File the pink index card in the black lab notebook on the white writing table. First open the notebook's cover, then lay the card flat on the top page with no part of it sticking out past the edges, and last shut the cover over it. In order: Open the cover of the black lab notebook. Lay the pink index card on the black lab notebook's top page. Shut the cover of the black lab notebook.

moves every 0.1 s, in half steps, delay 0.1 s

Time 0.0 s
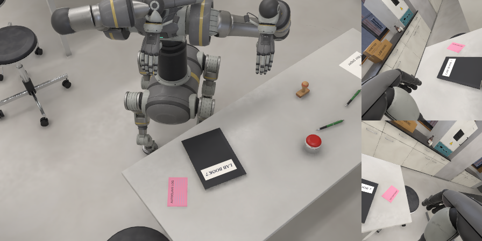C552 R475756511500600500484500401081t513490603i518589604m503590605r489590602l476588586e399718526 L571771523500600500516500599081t513510603i518411604m503410605r489410602l476412586e602788589

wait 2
Ri501500500r500491501l500498501
Rm501500500r500464495l502480506
Ri502500500m502500500r502446473l505455497
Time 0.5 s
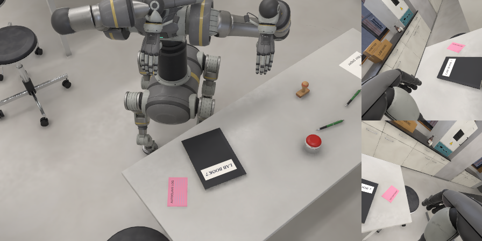C552 R475756511500600500484500401081t513490603i518589604m503590605r489585603l476586587e399718526 L571771523500600500516500599081t513510603i518411604m503410605r489410602l476412586e602788589

Rr502456456l506448473
Rr502478462l504466460
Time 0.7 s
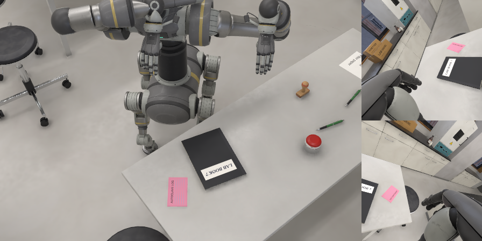C552 R475756511500600500484500401081t513490603i519589604m504590605r489555597l478567591e399718526 L571771523500600500516500599081t513510603i518411604m503410605r489410602l476412586e602788589

L500500500
Rr500500495l500500487
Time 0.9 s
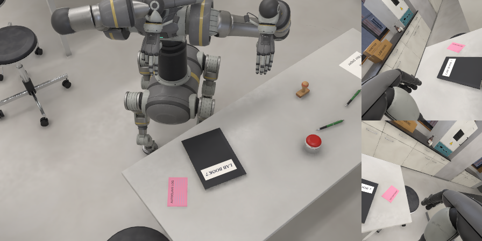C552 R475756511500600500484500401081t513490603i520589604m505590605r491533561l482532559e399718526 L571771523500600500516500599081t513510603i518411604m503410605r489410602l476412586e602788589

Rr500500498l501500498
Rr500501496l500500498
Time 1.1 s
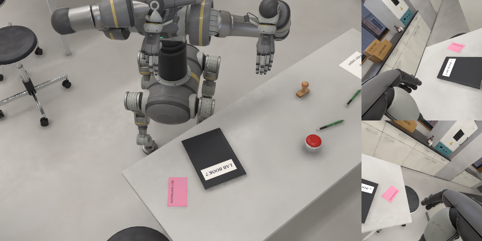C552 R475756511500600500484500401081t513489603i520589604m505590605r491533559l482532552e399718526 L571771523500600500516500599081t513510603i518411604m503410605r489410602l476412586e602788589

R503504504504500497500r500500498
R505508507509498496500r500500498
R509512512514498492500r500500499e496506498
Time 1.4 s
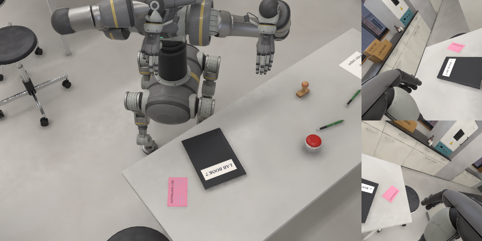C552 R475756511501600501484501401081t513489603i520589604m505590605r491533556l482533551e399718526 L571771523500600500516500599081t513510603i518411604m503410605r489410602l476412586e602788589

R515514518518498487500e491504500
R520516527526496482500e494508499
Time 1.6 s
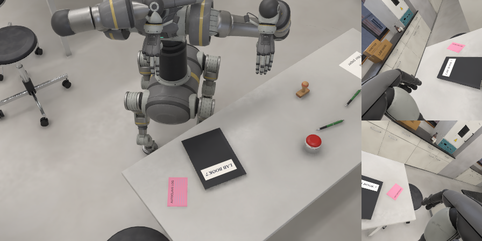C552 R477758513505600508485508401081t513489603i520589604m505590605r491533556l482533550e399719526 L571771523500600500516500599081t513510603i518411604m503410605r489410602l476412586e602788589

R522518530532496479500e487516495
R528514536537498475500e485518494
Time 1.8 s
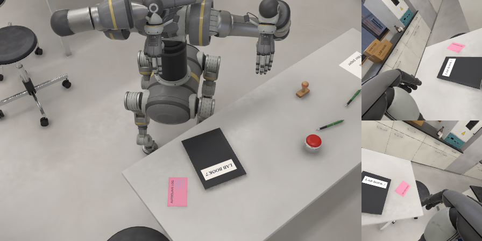C552 R479759516509598515487516402081t513489603i520589604m505590605r491533556l482533550e398720525 L571771523500600500516500599081t513510603i518411604m503410605r489410602l476412586e602788589

R535510544543500471500e486520492
R539502549549500465500e486524492
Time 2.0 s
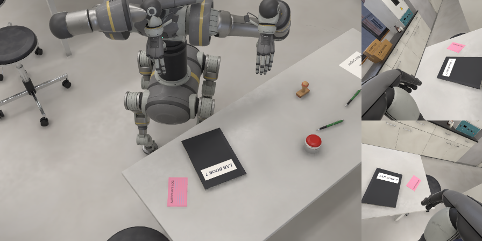C552 R483761521521592532491535407081t513489603i520589604m505590605r491533556l482533550e396723524 L571771523500600500516500599081t513510603i518411604m503410605r489410602l476412586e602788589

R542492553555504462500e484528491
R545480555561510456500e484532491
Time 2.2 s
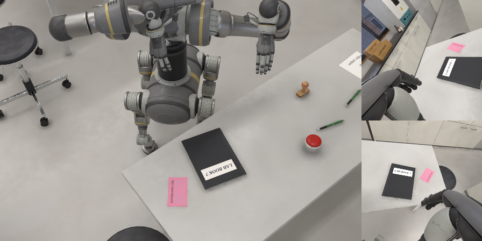C552 R486761526529585545495548412081t513489603i520589604m505590605r491533556l482533550e396724524 L571771523500600500516500599081t513510603i518411604m503410605r489410602l476412586e602788589

R551464553567514452500e482536490
R554450543574520452500e483538489
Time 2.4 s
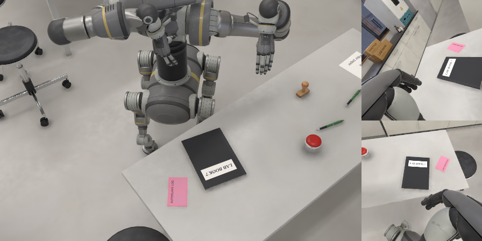C552 R493757534547561564503571430081t513489603i520589604m505590605r491533556l482533550e393729522 L571771523500600500516500599081t513510603i518411604m503410605r489410602l476412586e602788589

R553436529580528450500e486544488
R551428512585534453500e484550487
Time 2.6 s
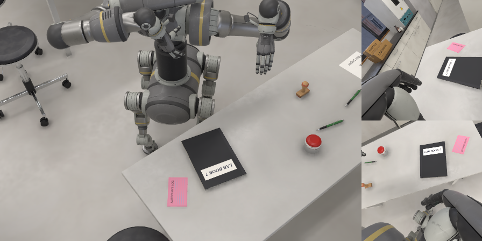C552 R500750539561532573512587452081t513489603i520589604m505590605r491533556l482533550e392733521 L571772523500600500516500599081t513510603i518411604m503410605r489410602l476412586e602788589

R543424492592538457500e489552487
R538428468598542463500e489556487
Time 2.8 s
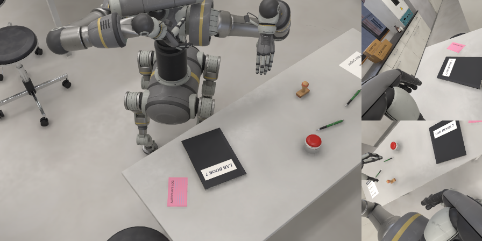C552 R505741539573497569523595480081t513489603i520589604m505590605r491533556l482533550e390739520 L571771523500600500516500599081t513510603i518411604m503410605r489410602l476412586e602788589

R530438446603544470500e492560486
R522450427608544473500e493564487
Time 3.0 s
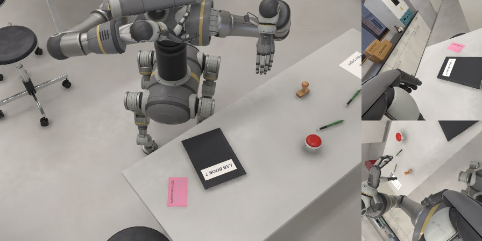C552 R510732534580465549535593511081t513489603i520589604m505590605r491533556l482533550e390745518 L571771523500600500516500599081t513510603i518411604m503410605r489410602l476412586e602788589

R514468412613544478500
R507488396615542481500
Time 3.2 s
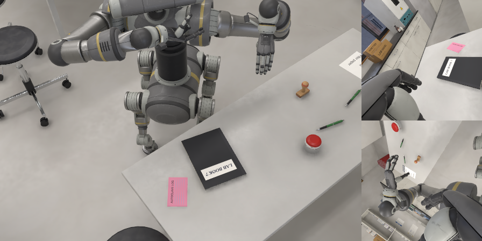C552 R512726525581444516547579540081t513489603i520589604m505590605r491533556l482533550e389751517 L571771523500600500516500599081t513510603i518411604m503410605r489410602l476412586e602788589

R500510388617540482500
R493532384619540483500
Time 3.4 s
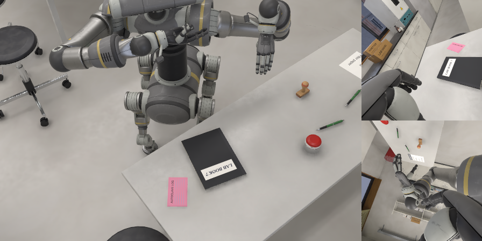C552 R512726512577440478559553561081t513489603i520589604m505590605r491533556l482533550e389758516 L571771523500600500516500599081t513510603i518411604m503410605r489410602l476412586e602788589

R487550383620538486500
R482568387617538487500e508554498
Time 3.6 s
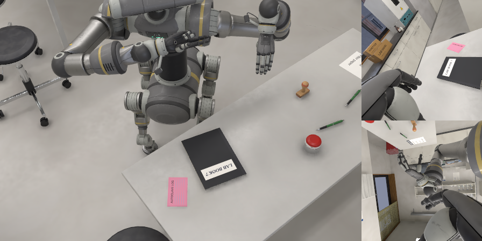C552 R511730498568454443571519568081t513489603i520589604m505590605r491533556l482533550e389764516 L571771523500600500516500599081t513510603i518411604m503410605r489410602l476412586e602788589

R480582400612538491500e513550498
R480588420605534496500e513540498
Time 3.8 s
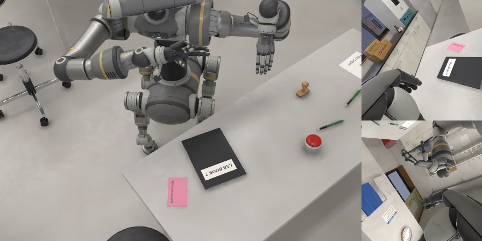C552 R509739485557482420580488559081t513489603i520589604m505590605r491533556l482533550e391769516 L571771523500600500516500599081t513510603i518411604m503410605r489410602l476412586e602788589

R482584442596528500500e514528496
R484580462585522503500e514522496
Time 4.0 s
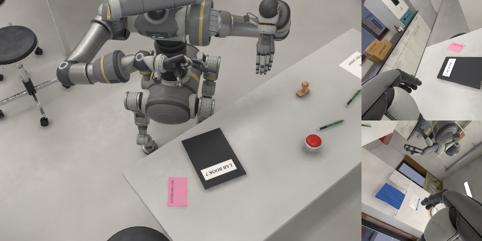C552 R507747479549507413584471545081t513489603i520589604m505590605r491533556l482533550e391771516 L571771523500600500516500599081t513510603i518411604m503410605r489410602l476412586e602788589

R487576479578518508500e514518496
R487572495572514510500e514514496
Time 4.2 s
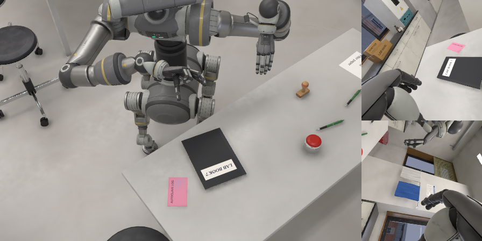C552 R504760474540542418589459522081t513489603i520589604m505590605r491533556l482533550e394775515 L571771523500600500516500599081t513510603i518411604m503410605r489410602l476412586e602788589

R489570508567508512500e511512497
R487566516561506513500e510512499
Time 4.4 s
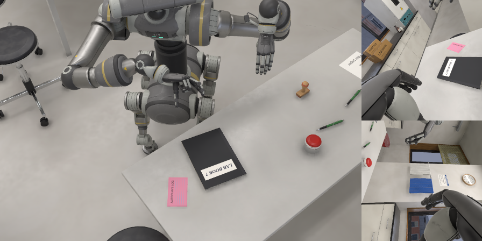C552 R503768474534564431591459507081t513489603i520589604m505590605r491533556l482533550e395776515 L571771523500600500516500599081t513510603i518411604m503410605r489410602l476412586e602788589

R487560525557504513500e510512499
R487554532552502513500e507512499
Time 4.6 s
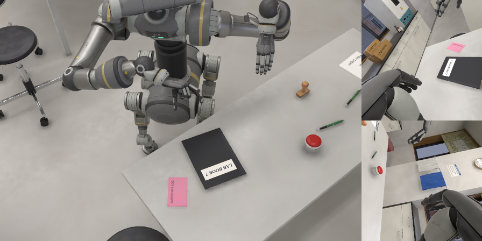C552 R501776477529579447593463497081t513489603i520589604m505590605r491533556l482533550e396778515 L571771523500600500516500599081t513510603i518411604m503410605r489410602l476412586e602788589

R487550532548500513500e507512499
R487542532543498512500e507510499
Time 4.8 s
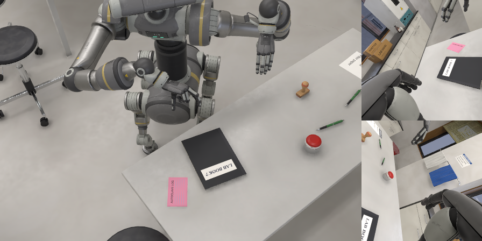C552 R500782481525589463595469490081t513489603i520589604m505590605r491533556l482533550e396779515 L571771523500600500516500599081t513510603i518411604m503410605r489410602l476412586e602788589

R489532533539496512500e504508500
R490526531533496511500e504506500
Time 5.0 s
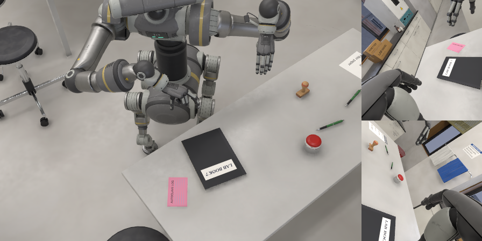C552 R498786485521595478596475487081t513489603i520589604m505590605r491533556l482533550e397780515 L571771523500600500516500599081t513510603i518411604m503410605r489410602l476412586e602788589

R490522526525498509500
R491516520519498506500
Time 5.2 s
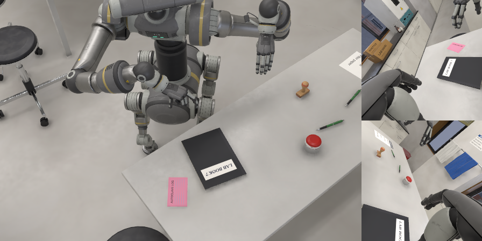C552 R497789488518598489597481485081t513489603i520589604m505590605r491533556l482533550e397781515 L571771523500600500516500599081t513510603i518411604m503410605r489410602l476412586e602788589

R494510515514498503500
R498504508508498502500
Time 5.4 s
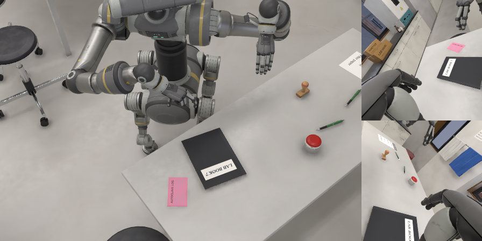C552 R496791491516599495597484485081t513489603i520589604m505590605r491533556l482533550e397781515 L571771523500600500516500599081t513510603i518411604m503410605r489410602l476412586e602788589

hold
R500500500
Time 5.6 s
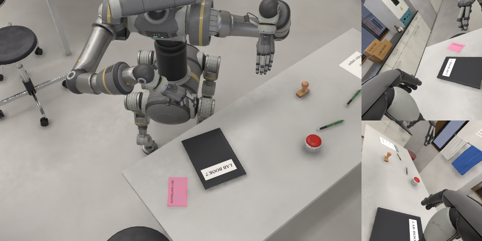C552 R496791491515599497598484485081t513489603i520589604m505590605r491533556l482533550e397781515 L571771523500600500516500599081t513510603i518411604m503410605r489410602l476412586e602788589

hold
hold
R500506500502500501500e505518498 L499506497e499508493
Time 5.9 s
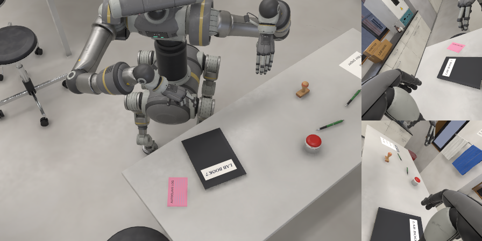C552 R496791491515599498598485485081t513489603i520589604m505590605r491533556l482533550e397781515 L571771523500600500516500599081t513510603i518411604m503410605r489410602l476412586e602788589

R499526497e514556492 L498522495503500499500e496530477
R500546496503500499500e519588483 L499540493504500500500e491552467
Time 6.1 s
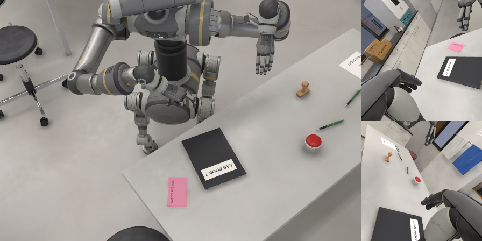C552 R496792492515599498598485485081t513489603i520589604m505590605r491533556l482533550e398782515 L571772523500600500516500599081t513510603i518411604m503410605r489410602l476412586e602788588

R498554495e517598477 L499548493e488566468
R501544498e518588476 L500546500e486568472
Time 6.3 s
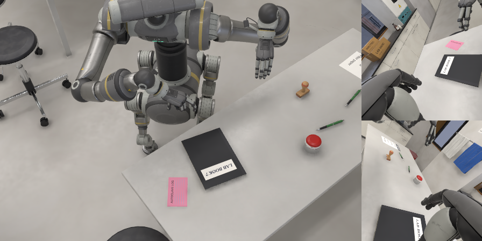C552 R495800491515599500598485485081t513489603i520589604m505590605r491533556l482533550e400797512 L571779522500600502516498599081t513510603i518411604m503410605r489410602l476412586e600798584

R503530504e518572476 L501536507498500499500e488560475
R502516505497500501500e518552476 L501522507497500501500e493546476
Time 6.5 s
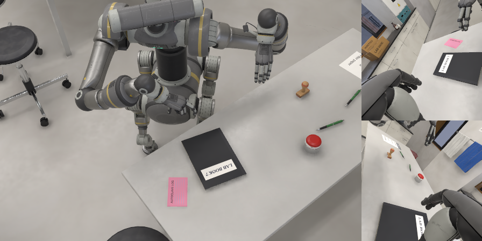C552 R496804491515599499598485485081t513489603i520589604m505590605r491533556l482533550e403806510 L571783523500600502516498599081t513510603i518411604m503410605r489410602l476412586e599804581

R500502504497500501500e513526484 L502506505497500501500e497524485
R499494502497500501500e506504497
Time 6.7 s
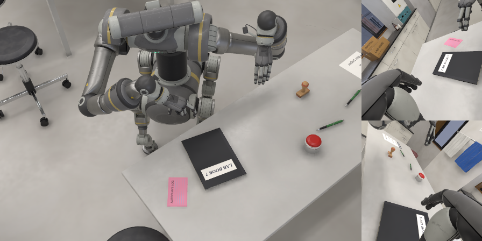C552 R496805491515599499598485485081t513489603i520589604m505590605r491533556l482533550e403808508 L571785523500600501516499599081t513510603i518411604m503410605r489410602l476412586e598807580

hold
hold
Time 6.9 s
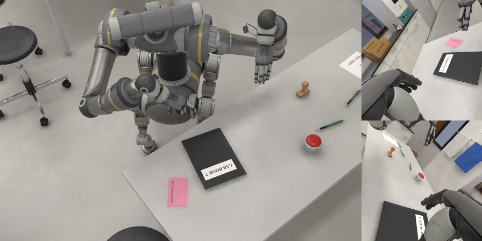C552 R496803492515599497598485485081t513489603i520589604m505590605r491533556l482533550e404809508 L571784524500600500516500599081t513510603i518411604m503410605r489410602l476412586e598807579

hold
R505518496501492498500 L493524492503514499500e495506522
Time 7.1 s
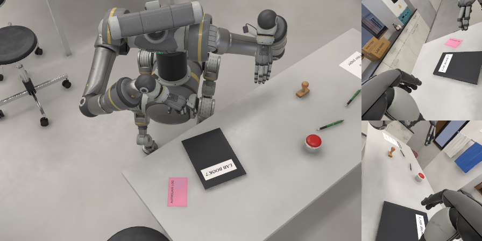C552 R496804491515599498598485485081t513489603i520589604m505590605r491533556l482533550e404809508 L571784523500600501516499599081t513510603i518411604m503410605r489410602l476412586e598807579

R508532493501484498500 L485546485504528497500e490506547
R508540490501480498500 L484560480505534498500e488500555
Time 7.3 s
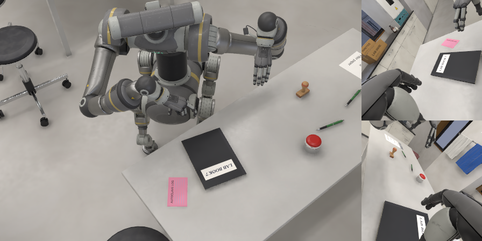C552 R497807491516599499598484491081t513489603i520589604m505590605r491533556l482533550e405811509 L569789522501600502526498597081t513510603i518411604m503410605r489410602l476412586e597808584

R508538490499480497500 L485562478505536498500e490492547
R509536491499480497500 L484560480505536498500e494494528
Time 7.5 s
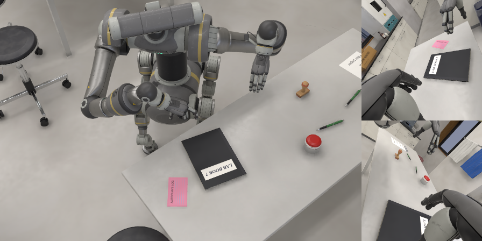C552 R497811490517599500599483498081t513489603i520589604m505590605r491533556l482533550e405813510 L568796519502600504539495592081t513510603i518411604m503410605r489410602l476412586e596807589

R510538490501480498500 L484556480504534497500e496500511
R509536487501478498500 L482552479504534497500
